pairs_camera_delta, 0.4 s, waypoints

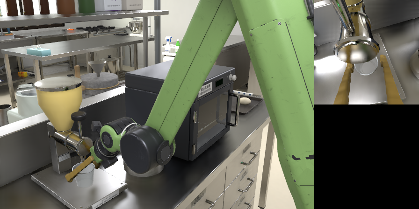R -228 206 944, -53 51 68, 66 -26 70, 84. Camera 577, 0 -94 -33

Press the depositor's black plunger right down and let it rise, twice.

position x=+16 y=-14 z=-19 rotation rx=+0.0 ry=+0.0 rz=+0.1
